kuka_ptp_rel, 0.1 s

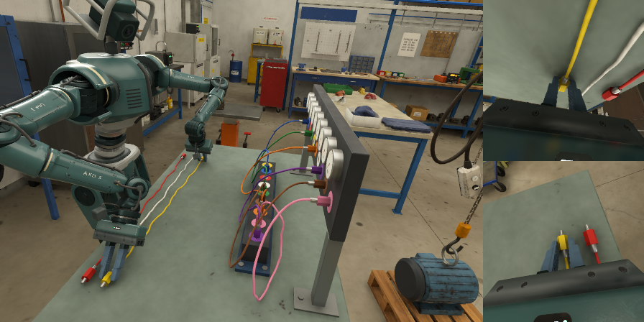R joints 80 87 -119 120 38 -88 141, 285 -530 17, -1 -66 -75, -100 3 -1, 19. L joints 83 23 -116 118 74 -99 8, 313 167 16, 3 51 -86, -100 4 -1, 19. Torso joints 480. Base. Camera 633 -965 562, -11 90 -42, 99 15 7

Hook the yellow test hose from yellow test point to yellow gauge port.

R: PTP_REL {A1 1.33, A2 0.33, A3 1.80, A4 1.18, A5 1.54, A6 -1.83, A7 -2.52}
R: GRIP(0.0)
L: PTP_REL {A1 1.25, A2 1.07, A3 1.52, A4 1.04, A5 0.79, A6 -0.06, A7 0.53}
L: GRIP(0.0)
